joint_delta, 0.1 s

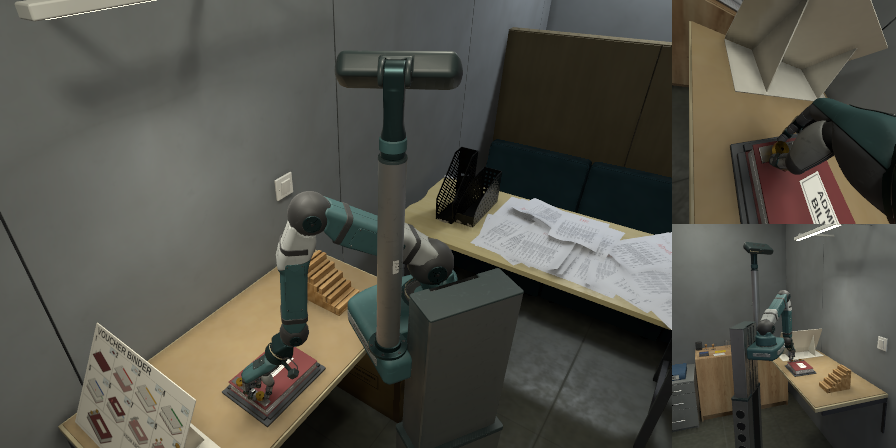R joints -79 52 124 -33 6, 134 464 66, -6 2 -100, 28 96 0, 9, tips 12 29 124, 16 62 125, 7 44 66. Torso joints 879. Base. Camera -770 537 1188, 79 -28 -54, -36 -93 -4

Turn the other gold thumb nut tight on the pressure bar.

R504500500503501491t505512497i501489497m500500497 B500500500
